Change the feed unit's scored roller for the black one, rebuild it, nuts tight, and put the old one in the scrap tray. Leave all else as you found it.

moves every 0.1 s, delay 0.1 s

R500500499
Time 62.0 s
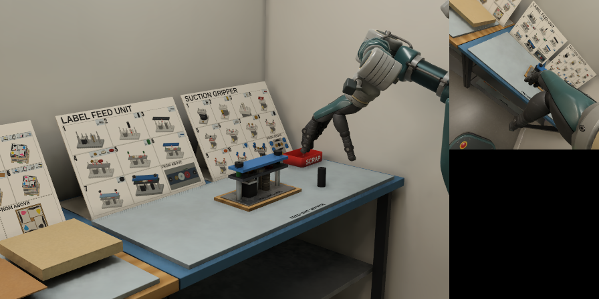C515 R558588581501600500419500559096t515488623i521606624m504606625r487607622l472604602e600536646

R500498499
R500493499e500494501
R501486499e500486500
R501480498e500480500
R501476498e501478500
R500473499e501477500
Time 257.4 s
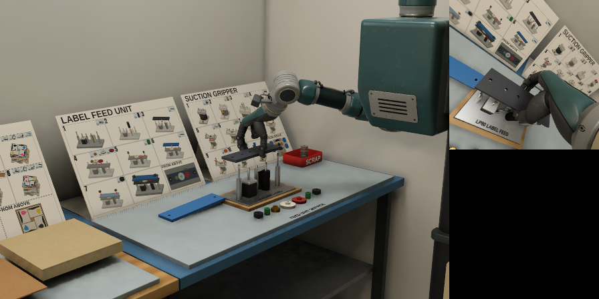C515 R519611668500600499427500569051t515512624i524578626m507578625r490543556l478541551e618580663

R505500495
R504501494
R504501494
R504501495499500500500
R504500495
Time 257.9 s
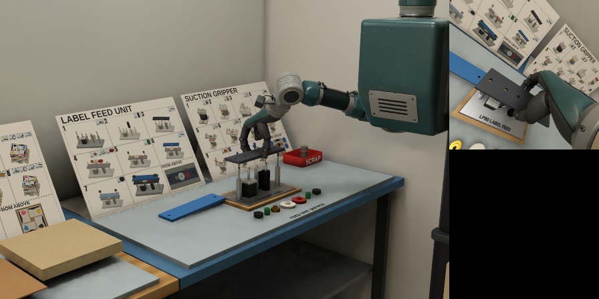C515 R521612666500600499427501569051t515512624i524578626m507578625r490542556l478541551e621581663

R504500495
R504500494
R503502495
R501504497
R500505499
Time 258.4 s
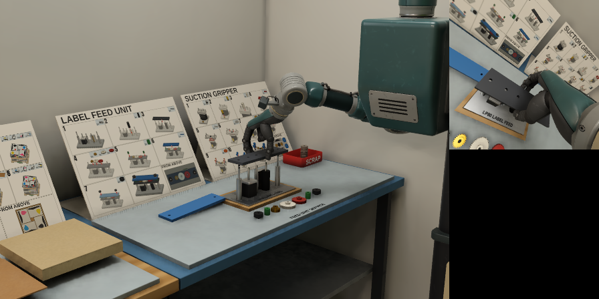C515 R523613664500600498428501569051t515512624i524578626m507578625r490543556l478541551e622581663

R500505499
R500505499
R500505499
R500505499
R500505498
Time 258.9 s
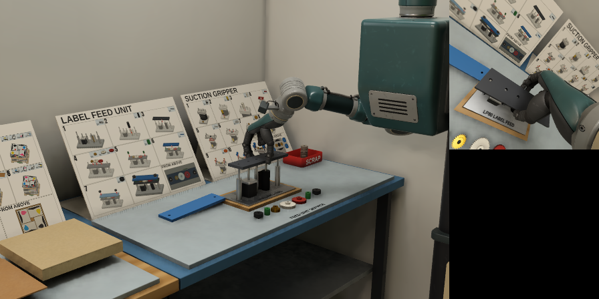C515 R523616664500600498428501569051t515512624i524578626m507578625r490542556l478541551e623582662

R500505498
R500505498
R500505499
R500505499
R500505499
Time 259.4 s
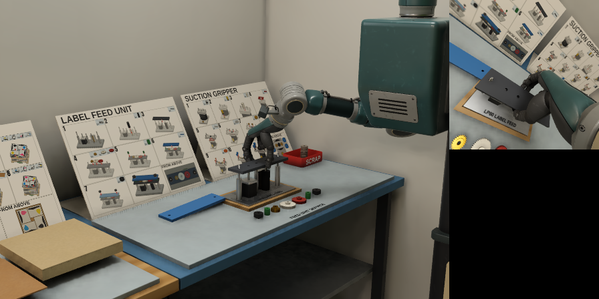C515 R523619664500600498427501569051t515512624i524578626m507578625r490543556l478541551e623583661

R500505498
R500505498
R500505498
R500505499
R500505499
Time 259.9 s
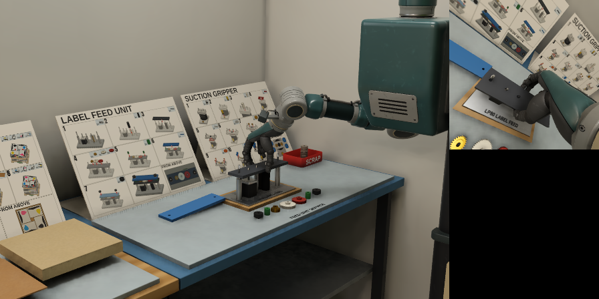C515 R523622664500600498427501569051t515512624i524578626m507578625r490543556l478541551e624584660

R500505499i500490499m499489498
R500504498
hold
R500499499
hold
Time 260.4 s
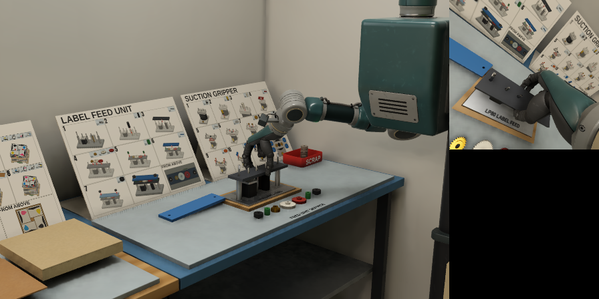C515 R523624664500600498427501569051t515512624i525578626m506578626r490543556l478541551e624585660

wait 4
Rt501516498i499492499m499492498
R500499498t500506500i500497500m500497500
R500498498t500499500i500501500m500501500
R500497498t500499500i500501500m500501500
R500494499t500499500i500502500m500502500
R500490498t500498500i500502500m500502500
R502483494t500495500i500507500m500506500r500499501l500499501
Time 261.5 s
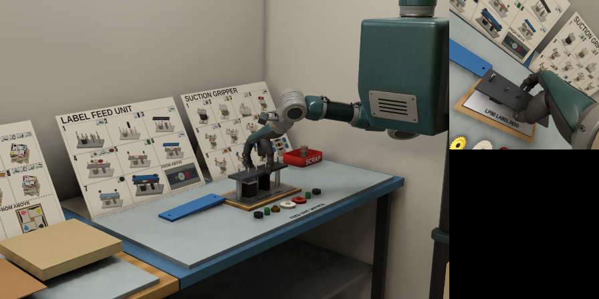C515 R523622664500600498428501569056t515510624i525580626m506580626r490543556l478541551e624585660

R504478486t500494500i500509500m500508500r500497503
R508480473t500497500i499506500r500498506l500499504
R512488460
R514498453l501499506
R514507452501500499500r500500502
